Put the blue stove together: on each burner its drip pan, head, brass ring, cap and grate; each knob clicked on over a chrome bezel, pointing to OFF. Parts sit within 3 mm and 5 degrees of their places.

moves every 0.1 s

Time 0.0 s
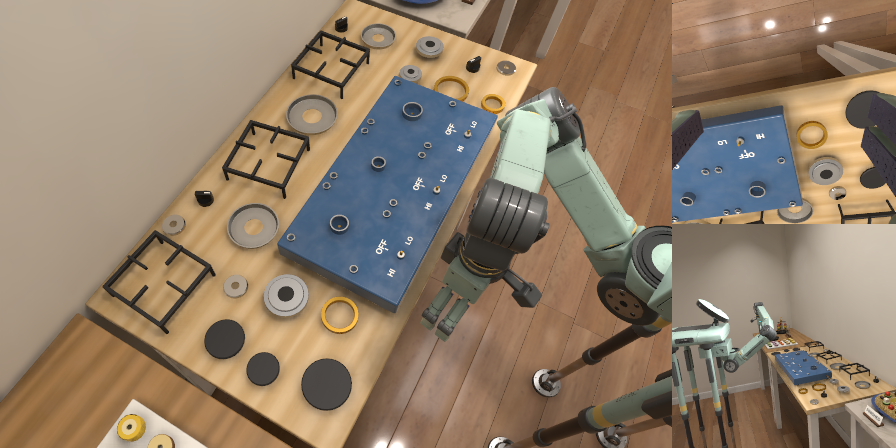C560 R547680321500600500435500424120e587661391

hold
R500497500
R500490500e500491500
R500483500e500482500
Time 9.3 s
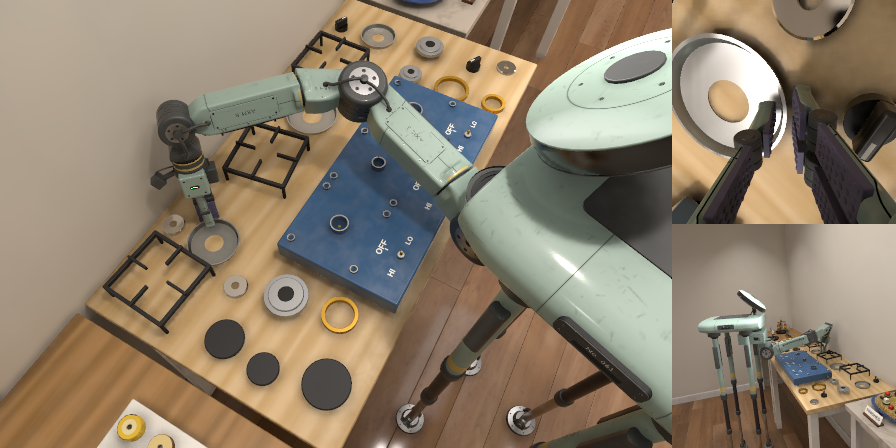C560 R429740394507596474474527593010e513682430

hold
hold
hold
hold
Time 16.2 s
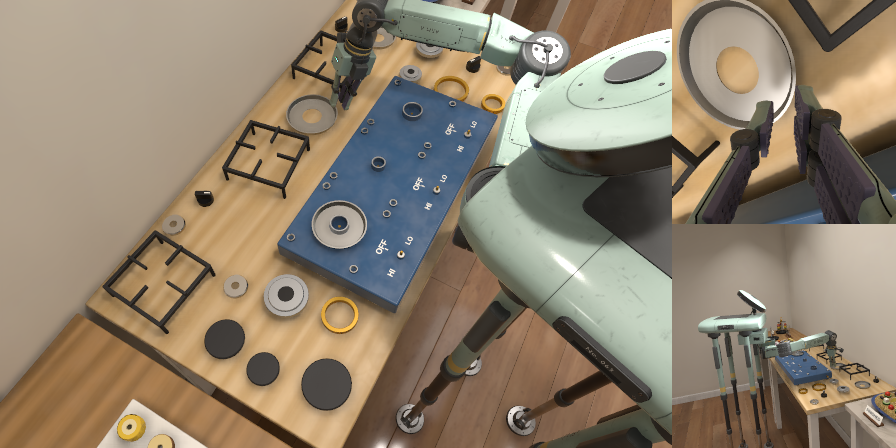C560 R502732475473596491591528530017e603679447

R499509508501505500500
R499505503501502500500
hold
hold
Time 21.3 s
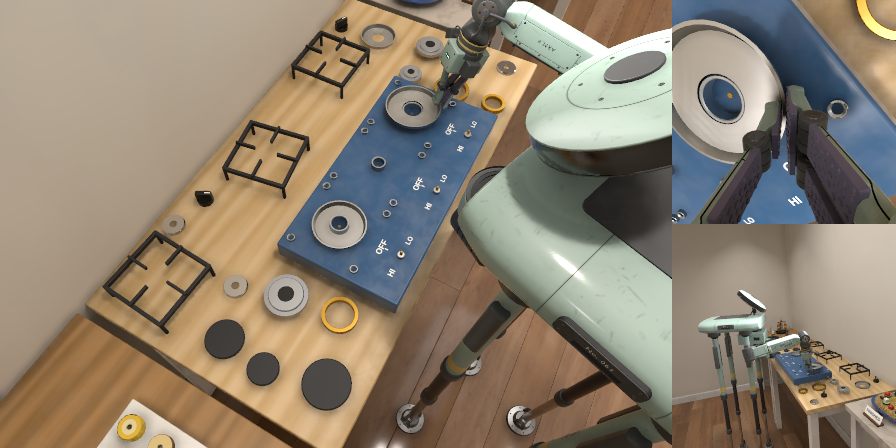C560 R562721464473596493593527526003e646681412

R500504500
R500504500
R500505500
R500505499
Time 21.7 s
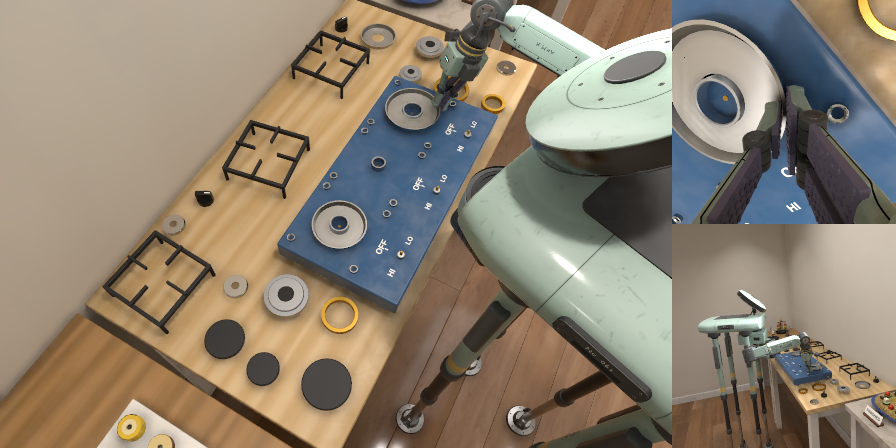C560 R562723464474596493593527526003e647682412

R500504500
R500504500
hold
R500501500
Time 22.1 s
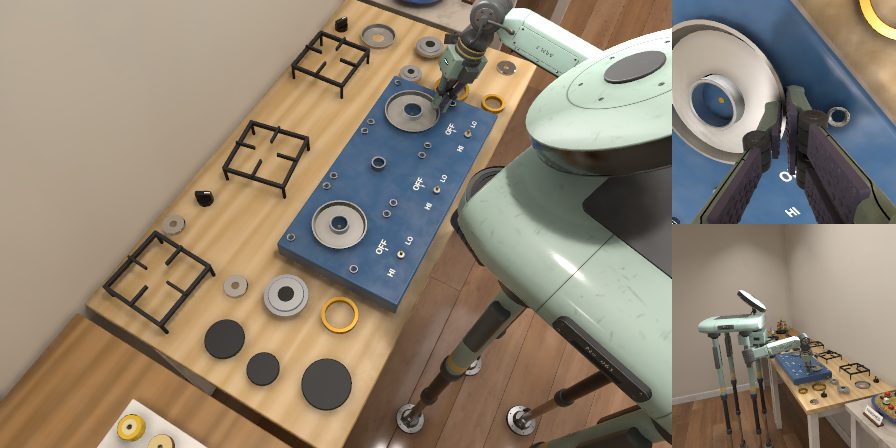C560 R562724464473596493593528526003e647683412

hold
hold
R500500500500500500511
hold
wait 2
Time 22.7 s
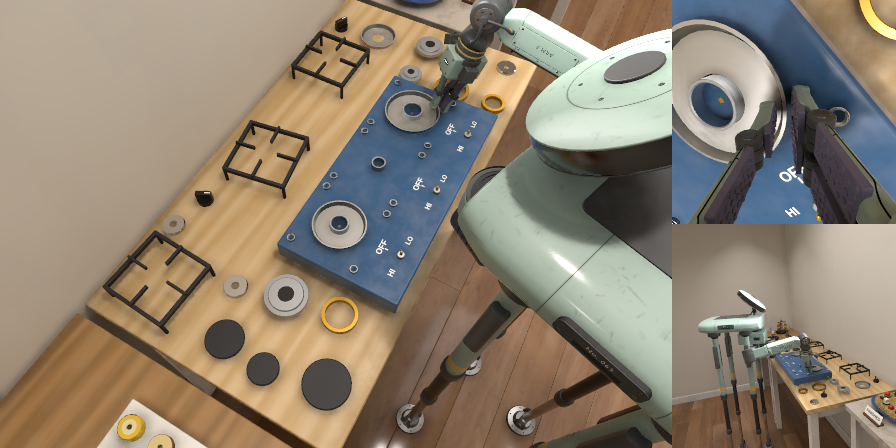C560 R562724464473596493593528526016e647683412

hold
hold
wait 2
R500495500
R499490502
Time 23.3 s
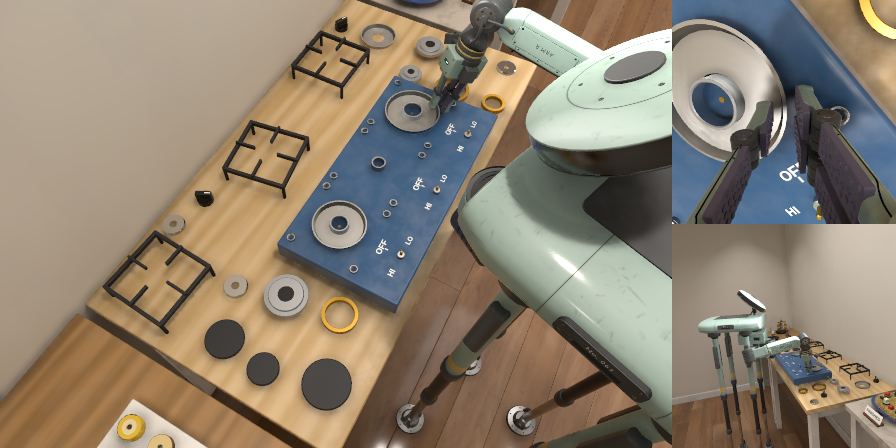C560 R562723464473596493593528526017e647682412

R497484509500504500500
R494483519500509500500
R489489534500516500500
R485497547500522500500
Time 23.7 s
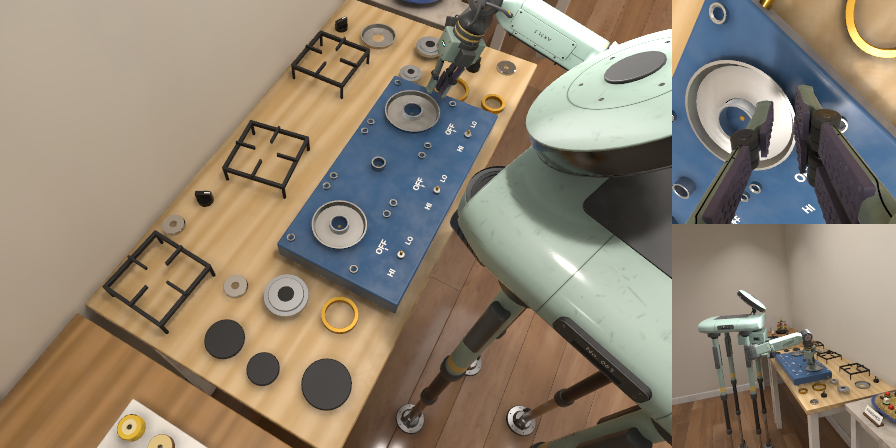C560 R559717473473596496595528513017e642677416

R482504554500525500500
R482509555501526500500
R482513555501526500500
R483515557501526500500
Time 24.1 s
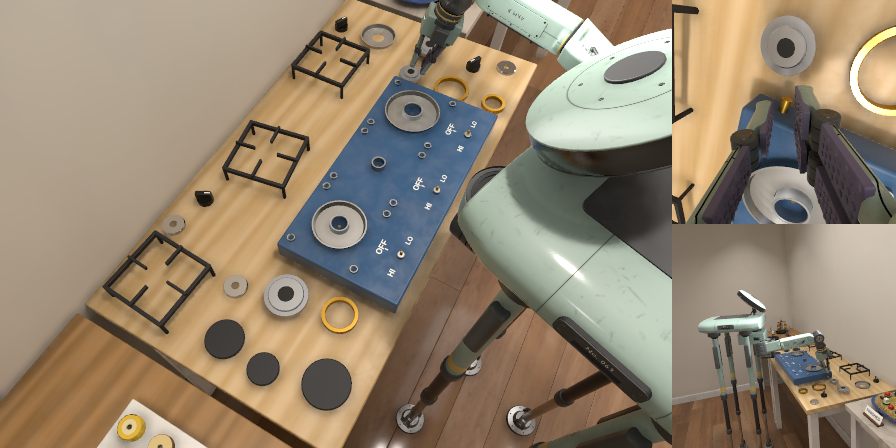C560 R552720496473596506593527476017e630674428

R483517556501526500500
R483517554501526500500
R483516553501525500500
R484516549501523500500
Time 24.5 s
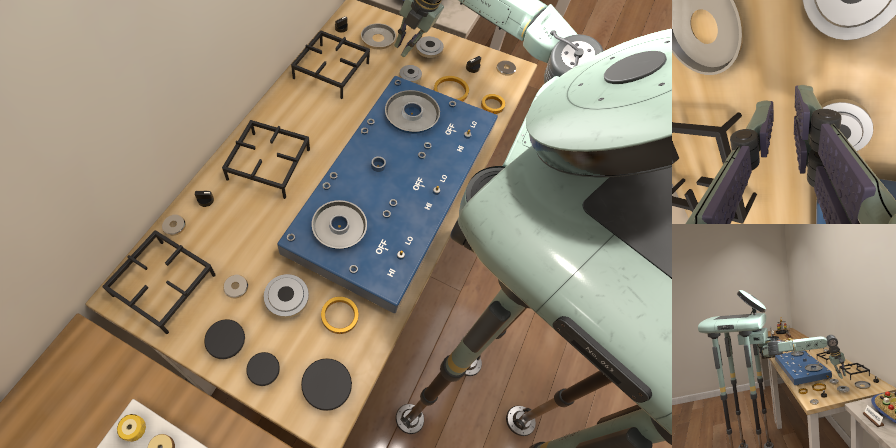C560 R544727520478596515578527443017e614675441

R488515540502519500500
R491513531502515500500
R495510518501509500500
R498508508
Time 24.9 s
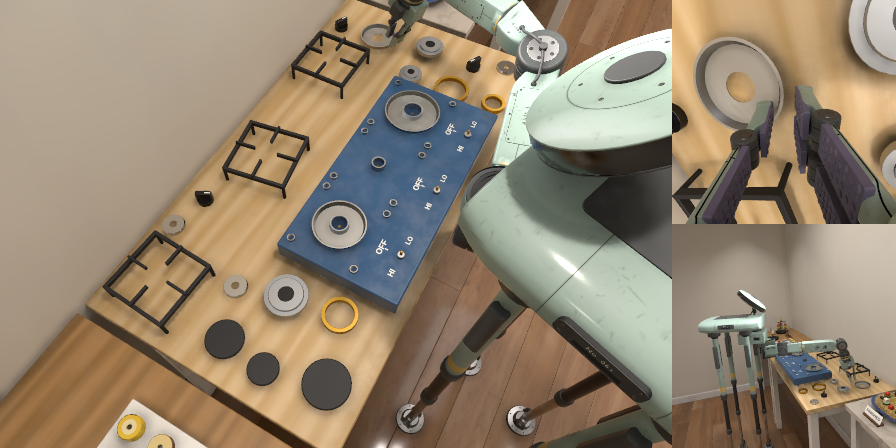C560 R540733534481596520563527427017e602678447

R499504502501501500500
hold
hold
hold
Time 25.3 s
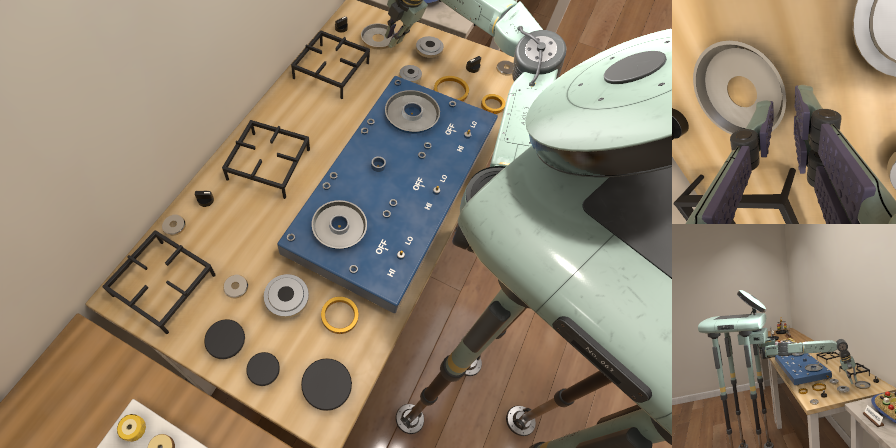C560 R540734534482596521562528427017e602678447

R499508502
R498514504
R498515504
R499511503
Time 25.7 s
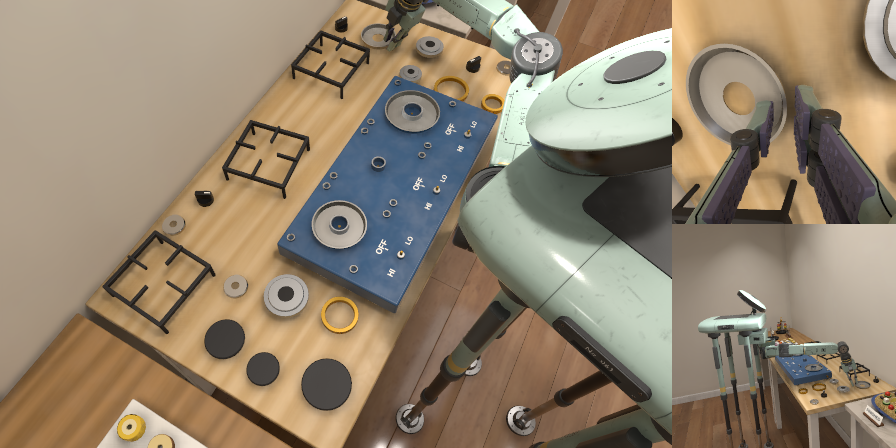C560 R539738536482596521563528427017e601681448

R499506501
hold
hold
hold
R500500500500500500483
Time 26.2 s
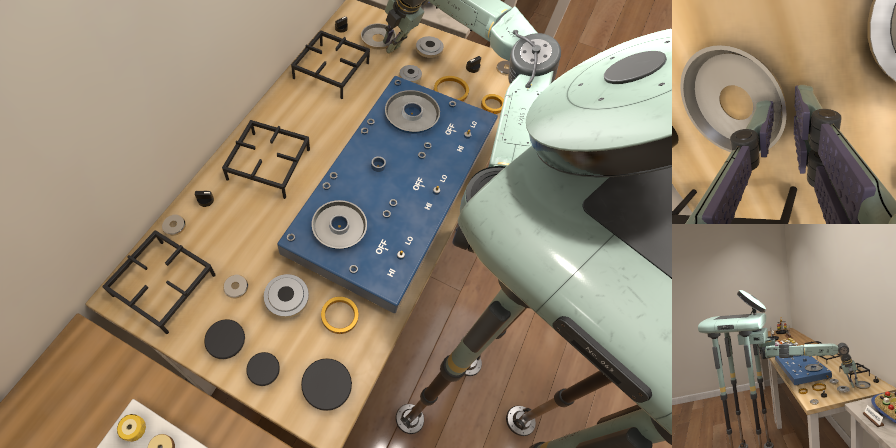C560 R539740536482596521563528427017e601682449

hold
hold
hold
hold
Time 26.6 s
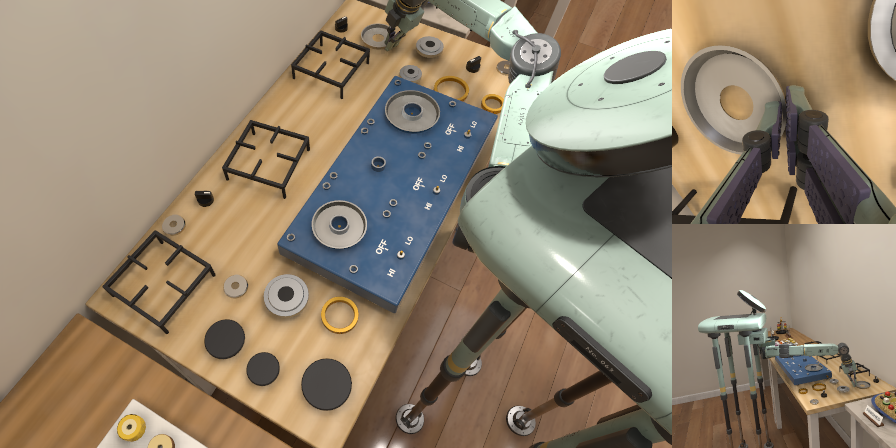C560 R539740536482596521563528427003e601682449

hold
hold
hold
R500497500
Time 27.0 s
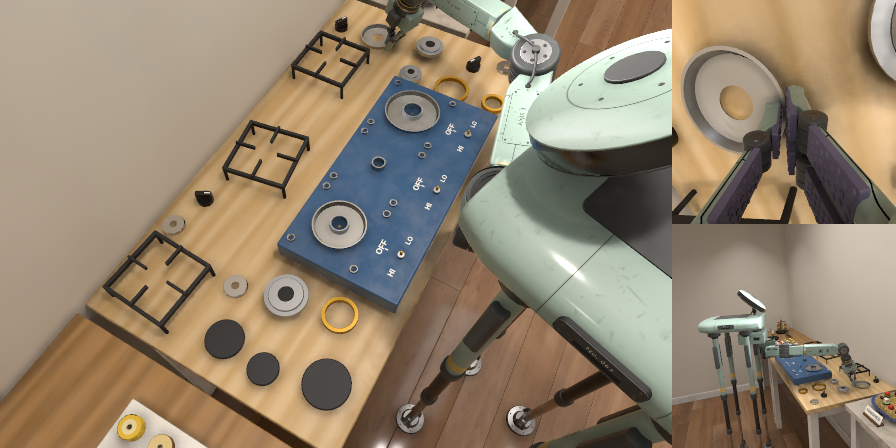C560 R539740536482596521563528427003e601682449

R500491499
R500480494500498500500
R500468485500495500500
R500462472500491500500
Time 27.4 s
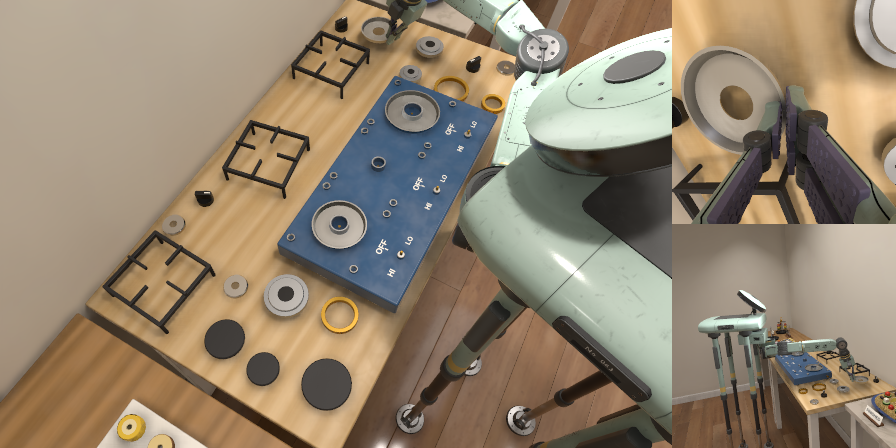C560 R539729531481596520566528431003e603677447

R498464459500487500500e524484484
R498474449499484500500e531498484
R499484441499482500500e534501482
R499491438499481500500e533501480
